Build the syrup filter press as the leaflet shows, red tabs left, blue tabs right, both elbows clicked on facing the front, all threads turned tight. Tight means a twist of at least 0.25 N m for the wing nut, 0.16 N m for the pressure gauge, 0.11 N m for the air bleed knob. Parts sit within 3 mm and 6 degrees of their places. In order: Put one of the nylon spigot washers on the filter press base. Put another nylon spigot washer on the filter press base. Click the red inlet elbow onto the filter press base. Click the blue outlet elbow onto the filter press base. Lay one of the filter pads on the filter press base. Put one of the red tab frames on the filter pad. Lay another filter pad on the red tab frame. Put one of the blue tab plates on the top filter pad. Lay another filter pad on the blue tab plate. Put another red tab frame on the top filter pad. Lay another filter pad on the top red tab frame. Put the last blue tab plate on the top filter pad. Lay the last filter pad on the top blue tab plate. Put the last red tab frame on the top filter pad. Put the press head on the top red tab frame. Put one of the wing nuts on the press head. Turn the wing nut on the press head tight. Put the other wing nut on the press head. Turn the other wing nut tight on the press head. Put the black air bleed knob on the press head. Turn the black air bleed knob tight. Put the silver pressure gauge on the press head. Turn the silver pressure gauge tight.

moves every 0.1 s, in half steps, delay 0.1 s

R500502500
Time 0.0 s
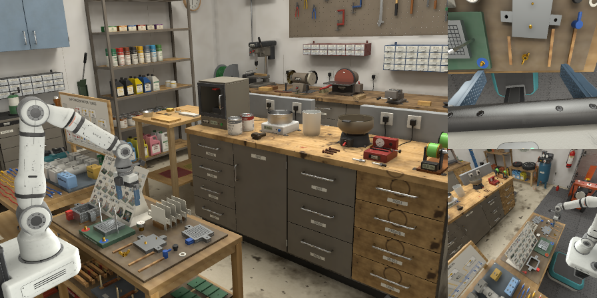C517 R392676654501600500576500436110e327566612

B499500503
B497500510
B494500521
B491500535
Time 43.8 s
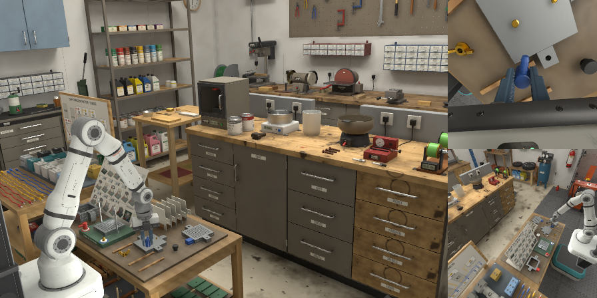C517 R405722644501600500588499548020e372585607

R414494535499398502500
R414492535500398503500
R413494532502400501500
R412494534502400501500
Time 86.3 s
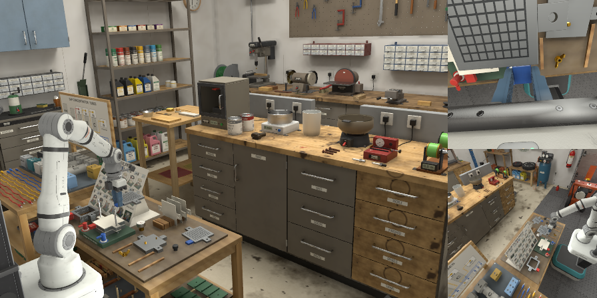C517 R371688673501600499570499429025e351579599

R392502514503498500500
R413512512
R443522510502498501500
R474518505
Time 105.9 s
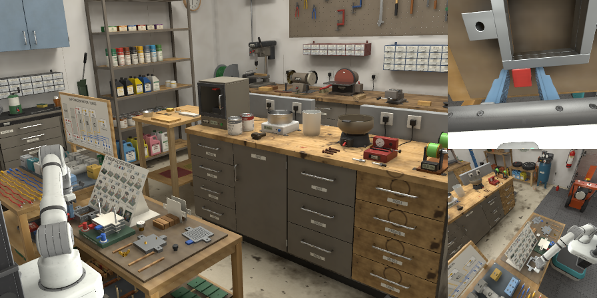C517 R291727732500600501572501430038e316624655

R500502500500500500462
hold
hold
hold
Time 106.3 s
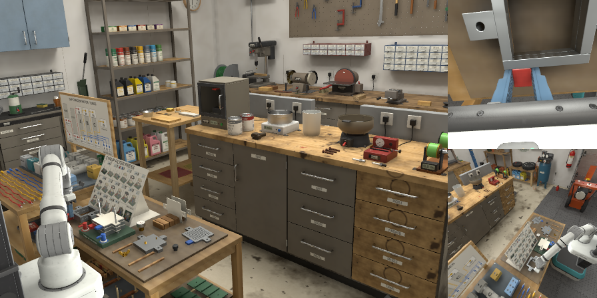C517 R290727732500600501572501430026e316624655

R500498500
R498480499
R502454497
R510426490
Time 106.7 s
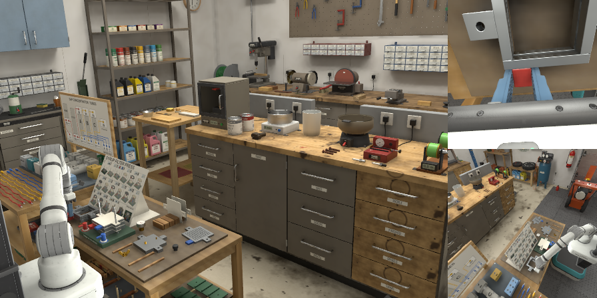C517 R290725732500600501572501430025e317623655

R519410482
R526400475
R530398470
R536402465
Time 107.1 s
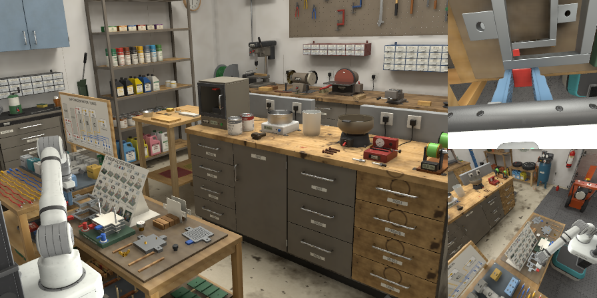C517 R294706728500600501572501430025e320612648

R544410458
R555426446
R565442436
R574464428498500499500
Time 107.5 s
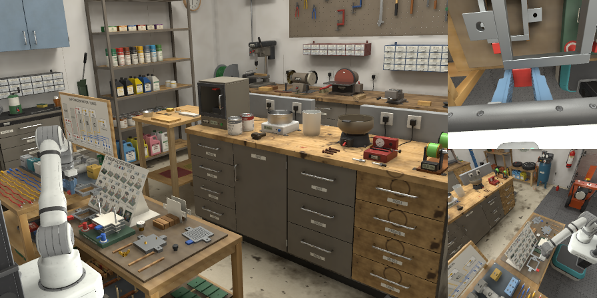C517 R306688717500600501572501430025e328596632

R576482425
R578500423
R578508423
R579512422
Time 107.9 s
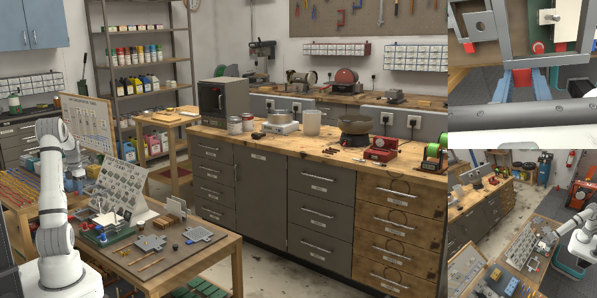C517 R322686701499600501572501430025e336586619

R576512425
R559520442
R538526463
R516520485
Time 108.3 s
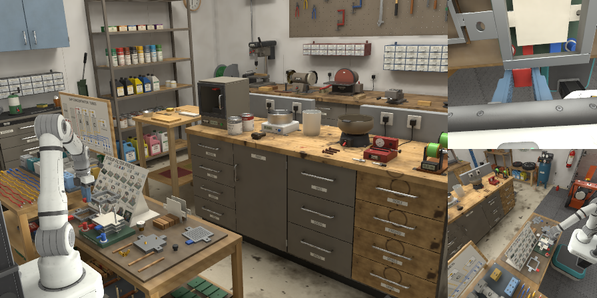C517 R334690688499600500572501430025e341582610

hold
hold
R500500500
hold
R501504498
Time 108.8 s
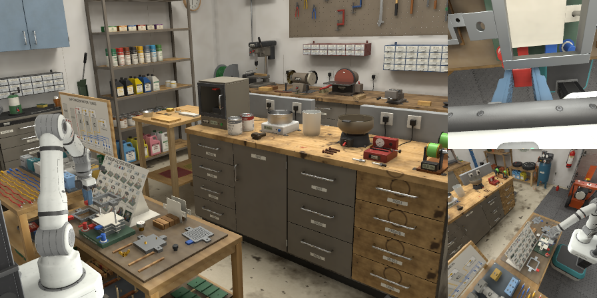C517 R335691688500600500572500430025e341582610

R501506498502500497500
R503512500
R501516498
R500522500
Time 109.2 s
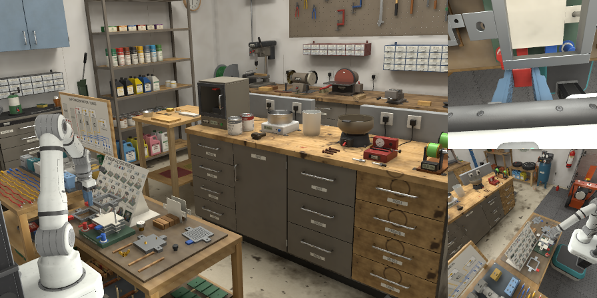C517 R335693687500600501572500430025e341582611

R500524500
R500522500
R500518500
R500510500
